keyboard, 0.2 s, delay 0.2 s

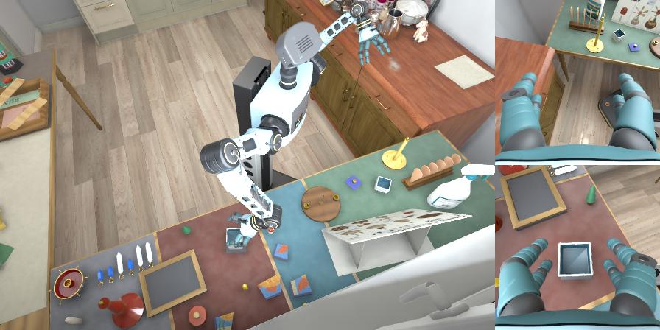R -131 1103 399, -70 72 2, 2 -1 100, 83, tips 19 -50 131, 19 50 131, -19 49 131, -19 -49 131. L 542 904 1170, 38 70 -61, -85 0 -53, 112, tips 19 66 131, 19 -66 131, -19 -66 131, -19 66 131. Base. Camera 1233, -6 84 54, 100 7 0

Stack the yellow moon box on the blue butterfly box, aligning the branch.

R> d38 r3 w25 e8 x17 thumb 0 4 0 index 0 -3 0 middle 0 -4 0 ring 0 4 0
